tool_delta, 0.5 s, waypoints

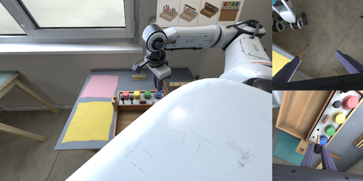R 119 359 327, 25 96 11, -39 0 92, 23. L -457 292 -124, 0 100 0, -74 0 -67, 128. Base. Head -42 50. Camera 554, 0 77 64, 100 0 0

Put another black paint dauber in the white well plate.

R516496534501501502495 L500500500 B500500500
